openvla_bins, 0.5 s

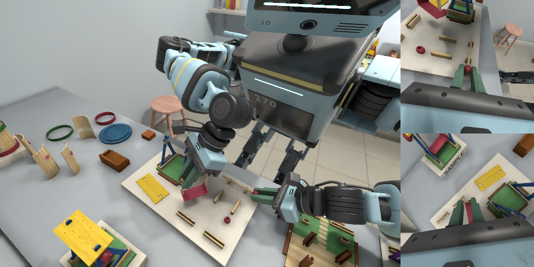R -37 116 478, -48 78 40, -37 -60 71, 18. L 167 180 560, -68 13 72, 58 -51 64, 16. Base. Camera 1326, 2 -77 -64

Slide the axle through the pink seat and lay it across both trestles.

124 111 117 130 73 81 19 128 125 125 128 128 128 29 128 128 128
